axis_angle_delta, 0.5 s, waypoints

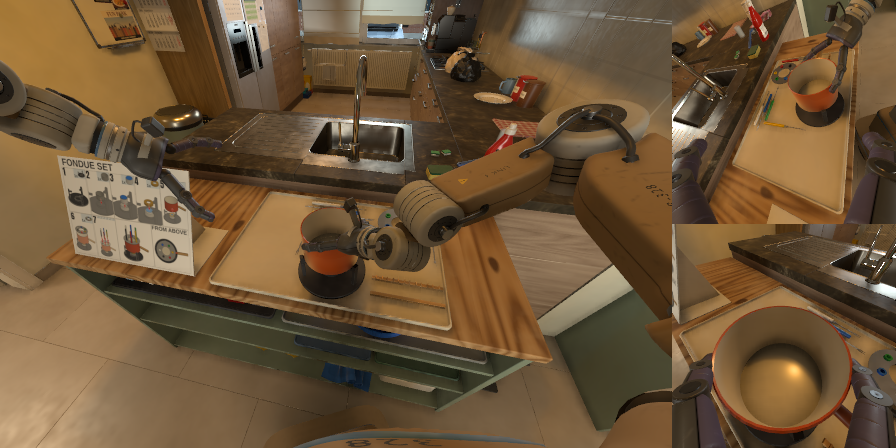R 490 -110 172, 78 26 -57, 32 -95 -1, 126, tips 0 -80 142, 0 76 144. L 566 124 318, 17 -76 -63, -93 9 -35, 126, tips 0 92 134, 0 -92 135. Base. Head -13 44. Camera 102 -19 588, 70 -17 -69, -23 -97 0

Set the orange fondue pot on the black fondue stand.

right position: 0.0 0.0 -0.2; rotation: -0.10 0.25 0.96 0.4; gripper: 12.3; thumb: 0.0 0.1 0.0; index: 0.0 0.0 0.1
left position: 0.0 0.1 0.0; rotation: -1.00 0.00 -0.05 0.1; thumb: 0.0 0.1 -0.1; index: 0.0 0.0 0.0
base: 0.0 0.0 0.0
head: 0.3 0.0
